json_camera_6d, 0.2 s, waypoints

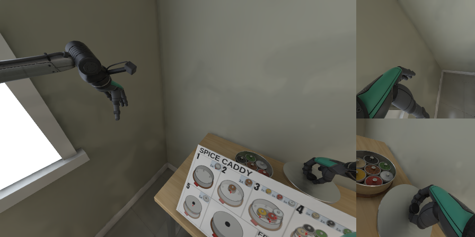R 569 248 505, 1 83 56, 14 -56 82, 23, tips 15 28 124, 24 66 125, 6 66 125, -9 41 57, -21 41 52. L -229 -35 480, 0 85 52, 15 52 -84, 96, tips 15 12 123, 21 -106 124, 4 -106 125, -13 -107 122, -28 -104 102. Base. Camera 1460, 0 -85 -53
{"right": {"position": [0.569, 0.248, 0.505], "rotation": [-0.990, -0.075, 0.122, 0.143, -0.555, 0.819], "gripper": 0.023, "thumb": [0.015, 0.028, 0.124], "index": [0.024, 0.066, 0.125], "middle": [0.006, 0.066, 0.125], "ring": [-0.009, 0.041, 0.057], "little": [-0.021, 0.041, 0.052]}, "left": {"position": [-0.229, -0.035, 0.480], "rotation": [0.989, -0.075, 0.126, 0.147, 0.520, -0.842], "gripper": 0.096, "thumb": [0.015, 0.012, 0.123], "index": [0.021, -0.106, 0.124], "middle": [0.004, -0.106, 0.125], "ring": [-0.013, -0.107, 0.122], "little": [-0.028, -0.104, 0.102]}, "base": [0.000, 0.000, 0.000]}

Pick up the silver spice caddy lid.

{"right": {"position": [0.488, 0.207, 0.541], "rotation": [-0.990, -0.080, 0.115, 0.140, -0.555, 0.820], "gripper": 0.008, "thumb": [0.016, 0.041, 0.120], "index": [0.023, 0.061, 0.123], "middle": [0.006, 0.059, 0.123], "ring": [-0.010, 0.043, 0.056], "little": [-0.021, 0.042, 0.051]}, "left": {"position": [-0.229, -0.035, 0.480], "rotation": [0.989, -0.075, 0.125, 0.146, 0.520, -0.841], "gripper": 0.096, "thumb": [0.015, 0.012, 0.123], "index": [0.021, -0.106, 0.124], "middle": [0.004, -0.106, 0.125], "ring": [-0.013, -0.107, 0.122], "little": [-0.028, -0.104, 0.102]}, "base": [0.000, 0.000, 0.001]}
